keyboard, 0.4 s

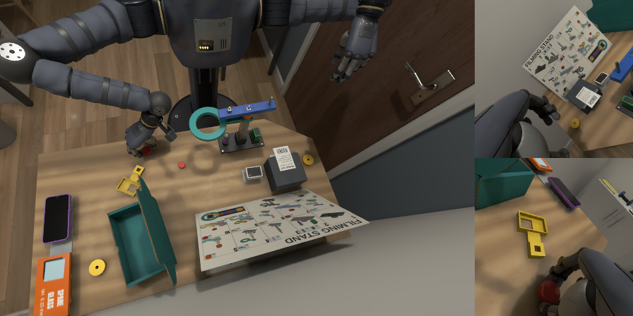R -242 767 318, 0 100 0, -83 0 -56, 28, tips 15 24 124, 24 66 125, 7 66 125, -10 40 61, -21 40 55. L 339 451 464, 0 100 0, 10 0 99, 43, tips 14 -18 124, 24 -76 126, 6 -76 125, -10 -40 66, -22 -39 59. Base. Camera 784, 11 92 36, 99 -12 0

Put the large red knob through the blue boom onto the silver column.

R> d8 r33 s2 i1 q1 x15 thumb 0 -2 0 index 0 2 0 middle -1 2 1 ring 0 1 -3 little -1 1 -2
